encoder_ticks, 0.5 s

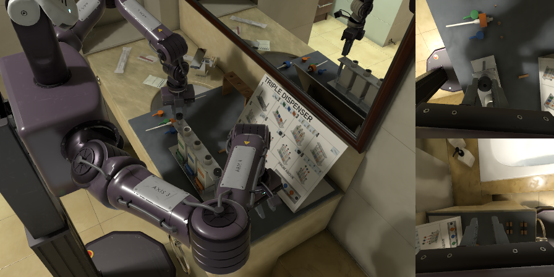R joints 126 68 -132 122 -76 -11 49, 440 -351 228, 23 -20 -95, -97 -3 -23, 26. L joints 110 36 -119 116 -68 7 57, 417 138 195, 0 0 -100, 94 -34 0, 24. Torso joints 786. Base. Camera 31 -716 1080, 35 58 -73, 87 -50 1
3479,2819,543,3430,1184,1918,2609,26,3295,2459,699,3365,1272,2125,2699,24,786,0,0,2048

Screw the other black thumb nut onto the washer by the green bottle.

3479,2819,543,3431,1184,1918,2610,26,3278,2454,693,3360,1283,2109,2699,0,786,0,0,2048
